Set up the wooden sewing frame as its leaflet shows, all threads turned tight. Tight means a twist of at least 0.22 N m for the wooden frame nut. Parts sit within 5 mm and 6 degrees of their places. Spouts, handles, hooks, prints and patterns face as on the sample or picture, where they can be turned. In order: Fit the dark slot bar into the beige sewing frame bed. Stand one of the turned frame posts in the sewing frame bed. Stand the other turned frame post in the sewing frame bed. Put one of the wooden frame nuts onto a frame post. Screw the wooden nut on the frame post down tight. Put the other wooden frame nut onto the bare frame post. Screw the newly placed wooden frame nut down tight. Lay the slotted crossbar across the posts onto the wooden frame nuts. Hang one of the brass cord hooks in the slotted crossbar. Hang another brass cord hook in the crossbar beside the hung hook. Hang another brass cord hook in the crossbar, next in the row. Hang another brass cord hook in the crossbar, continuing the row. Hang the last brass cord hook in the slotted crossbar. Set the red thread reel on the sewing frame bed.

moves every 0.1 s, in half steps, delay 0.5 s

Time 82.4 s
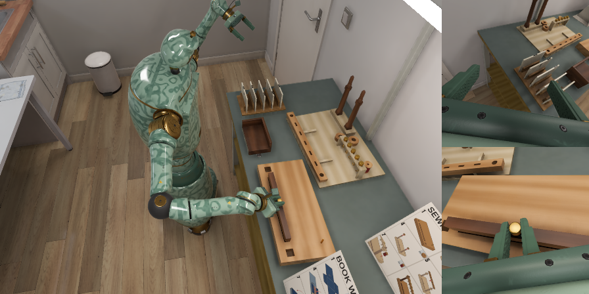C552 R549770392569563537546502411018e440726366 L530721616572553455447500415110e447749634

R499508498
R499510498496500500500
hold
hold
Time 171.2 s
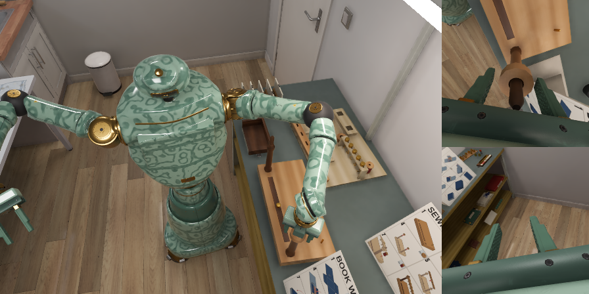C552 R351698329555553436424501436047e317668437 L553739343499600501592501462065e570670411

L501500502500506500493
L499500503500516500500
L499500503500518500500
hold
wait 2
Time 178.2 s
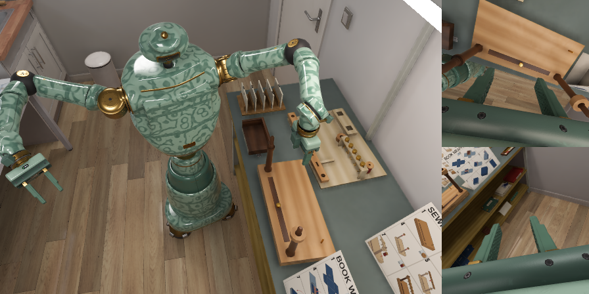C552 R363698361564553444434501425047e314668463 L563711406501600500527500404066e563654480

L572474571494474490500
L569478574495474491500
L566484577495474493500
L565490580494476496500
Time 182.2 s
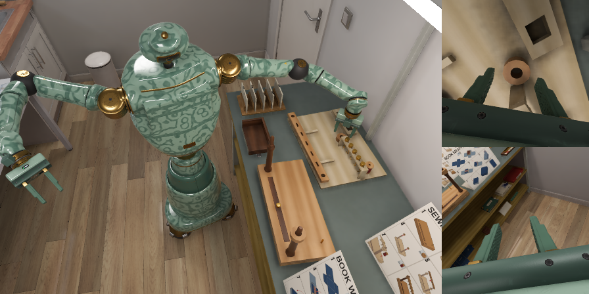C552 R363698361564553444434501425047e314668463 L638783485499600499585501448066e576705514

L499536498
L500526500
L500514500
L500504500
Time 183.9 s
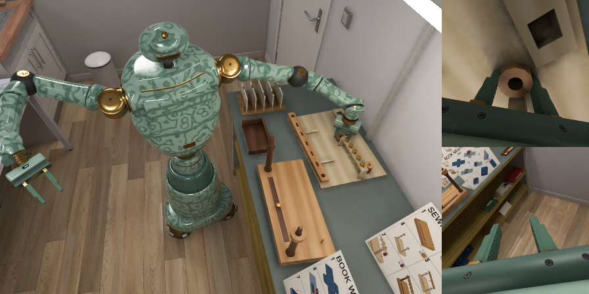C552 R363698361564553444434501425047e314668463 L638788485499600499585500448047e576709510

L452412480501496502500
L439420474501496502500
L428430470501496502500
L421440466499496503500
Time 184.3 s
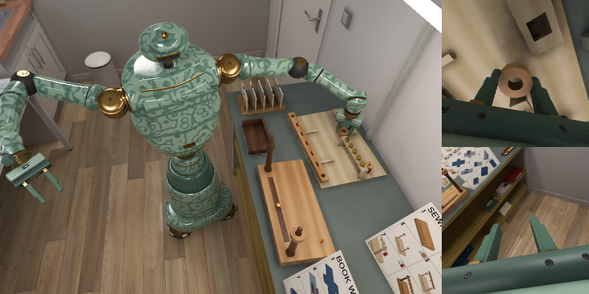C552 R363698361564553444434501425047e314668463 L635773484500600500586500449047e576700520

L413450465499496503500
L408458463501496502500
L408462461501496502500
L408464461499496503500e500502506
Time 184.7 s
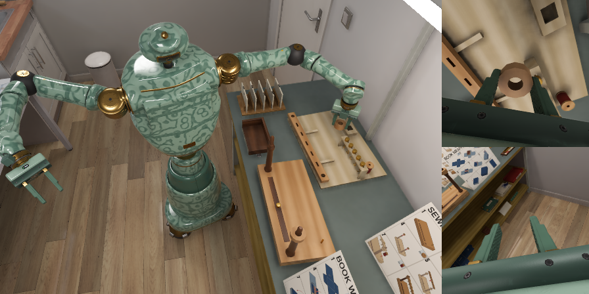C552 R363698361564553444434501425047e314668463 L624757479500600500587500452047e574693531

L407466459499496503500e503504497
L408466456501496502500e506504487
L408464456501496502500
L408462456
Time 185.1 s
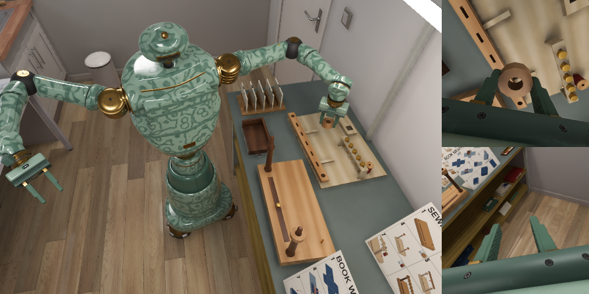C552 R363698361564553444434501425047e314668463 L602746470500600500589500455047e572690536

L412460455499498503500
L414458454499496503500
L413456452501496502500e519500433
L416454449501496502500e518494424
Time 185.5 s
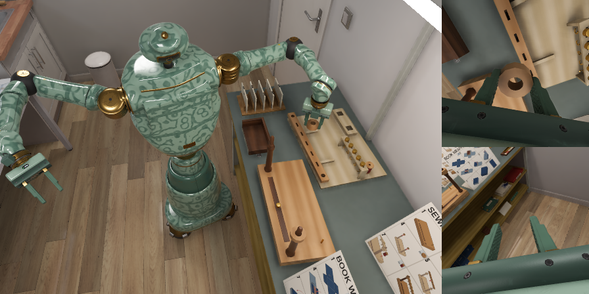C552 R363698361564553444434501425047e314668463 L582738461501600500591500458047e573691533

L418452448501496502500
L420454449501496502500
L426460452
L434472457499498503500
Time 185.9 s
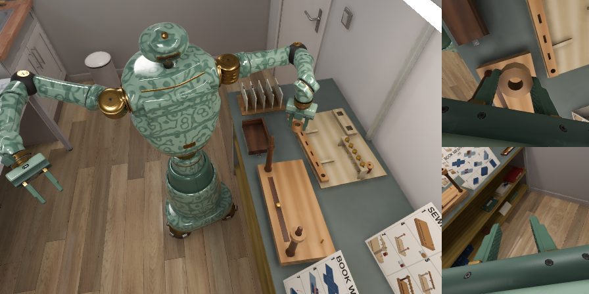C552 R363698361564553444434501425047e314668463 L563729451501600500592499460047e576692522

L454492471
L475510484498498501500
L489512494
L497504499500500500500
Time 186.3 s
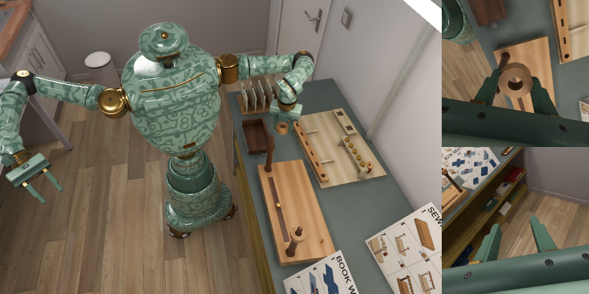C552 R363698361564553444434501425047e314668463 L548720442501600500593500463047e578689503

hold
hold
L503506501
L503512503
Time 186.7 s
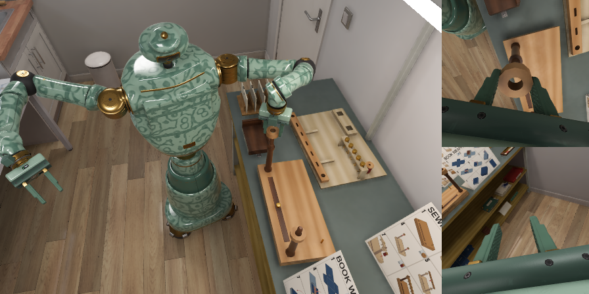C552 R363698361564553444434501425047e314668463 L541721437500600500593500464047e577690495

L501516502
L500518500
L500520500
L501524502
L501530502
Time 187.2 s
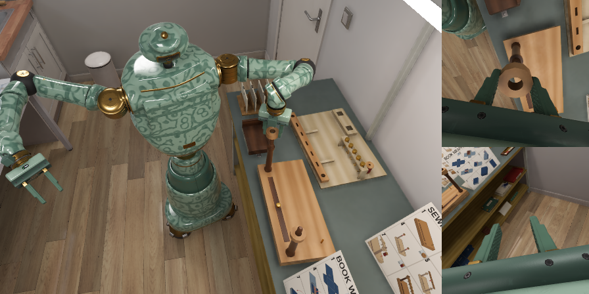C552 R363698361564553444434501425047e314668463 L541721437500600500593500464047e577691496

L500534500
L500528500
L500520500
L500512500
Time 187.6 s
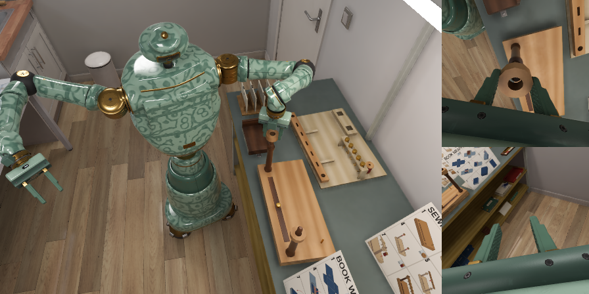C552 R363698361564553444434501425047e314668463 L541727437500600500593500464047e577693497

hold
L499502503501500502500
hold
hold
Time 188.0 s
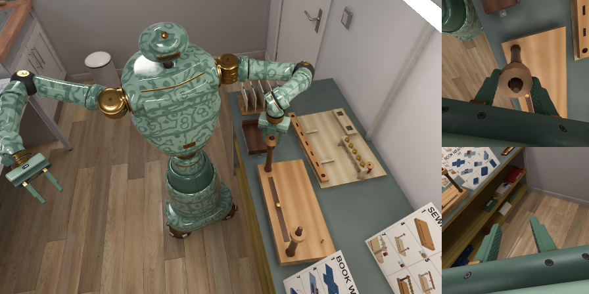C552 R363698361564553444434501425047e314668463 L541733437500600500593500464047e577696498

L499502503500544500500
L501504502500588500500
L500504500500602500500
L500504500500602500500
L500504500500602500500
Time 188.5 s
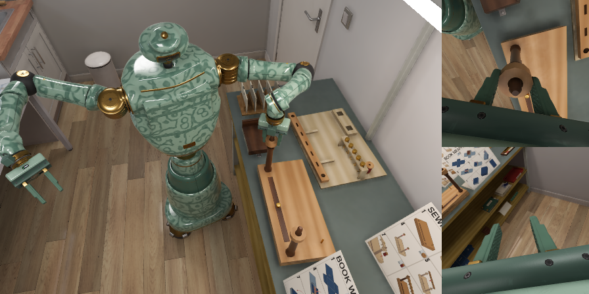C552 R363698361564553444434501425047e314668463 L541733437500600499593500464047e577696498

L500504500499604498500
L500504500499604498500
L500504500499604498500
L502504499499604498500
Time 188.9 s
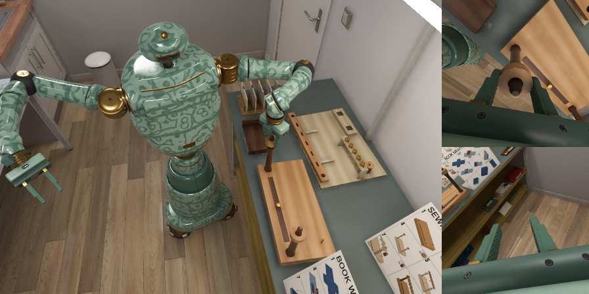C552 R363698361564553444434501425047e314668463 L541733437499600499547500412047e578694499

L502504499499602498500
L502504499497602499500
L502504499497604499500
L502504499499604498500e499484503
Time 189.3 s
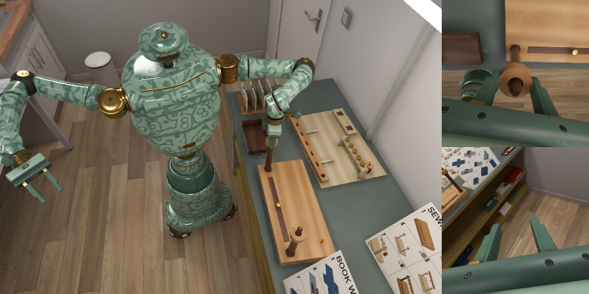C552 R363698361564553444434501425047e314668463 L541734437500600500471500404047e578692499

L500504500500604500500
L500504500500604500500
L500504500499604498500
L500504500497602499500
